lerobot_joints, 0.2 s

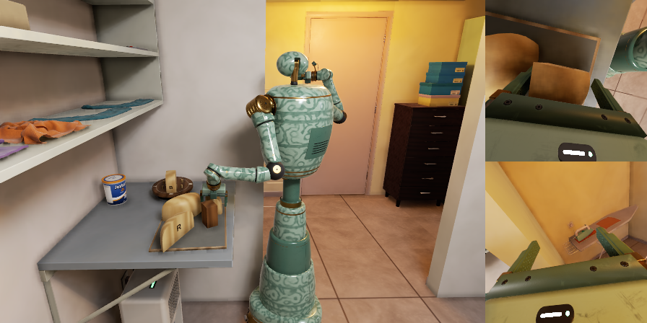R joints 7 60 58 135 -104 84 -7, 323 -360 644, 86 50 -7, 48 -86 -18, 110. L joints -30 1 60 113 84 -114 -52, 105 472 56, 30 -18 -94, -61 -79 -5, 104. Torso joints 628. Base. Camera -1029 1234 718, 73 -61 -31, -65 -76 -1
{"right_j1.pos": 6.9, "right_j2.pos": 59.5, "right_j3.pos": 57.7, "right_j4.pos": 134.6, "right_j5.pos": -104.5, "right_j6.pos": 84.3, "right_j7.pos": -6.8, "right_grip.pos": 100, "left_j1.pos": -29.8, "left_j2.pos": 0.6, "left_j3.pos": 59.7, "left_j4.pos": 112.5, "left_j5.pos": 84.3, "left_j6.pos": -114.5, "left_j7.pos": -51.6, "left_grip.pos": 95, "t1.pos": 628.2, "forward.pos": 0.0, "left.pos": 0.0, "turn_left.pos": 0.0}

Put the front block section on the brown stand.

{"right_j1.pos": 6.9, "right_j2.pos": 59.5, "right_j3.pos": 57.7, "right_j4.pos": 134.6, "right_j5.pos": -104.5, "right_j6.pos": 84.3, "right_j7.pos": -6.8, "right_grip.pos": 100, "left_j1.pos": -29.7, "left_j2.pos": 0.6, "left_j3.pos": 59.6, "left_j4.pos": 112.5, "left_j5.pos": 83.9, "left_j6.pos": -114.3, "left_j7.pos": -51.7, "left_grip.pos": 95, "t1.pos": 628.2, "forward.pos": 0.1, "left.pos": -0.1, "turn_left.pos": 0.0}
